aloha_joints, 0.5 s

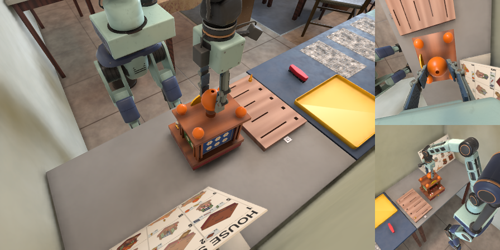R joints 13 27 22 101 -12 55 -76, 514 36 225, -1 -1 -100, 100 0 -1, 56. Torso joints 383. Base. Camera 804 -210 629, -50 29 -81, 54 84 -4
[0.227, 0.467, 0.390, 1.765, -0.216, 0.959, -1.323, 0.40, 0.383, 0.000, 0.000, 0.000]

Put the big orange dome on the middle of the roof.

[0.219, 0.490, 0.381, 1.788, -0.232, 0.909, -1.312, 0.34, 0.383, 0.000, 0.000, 0.000]
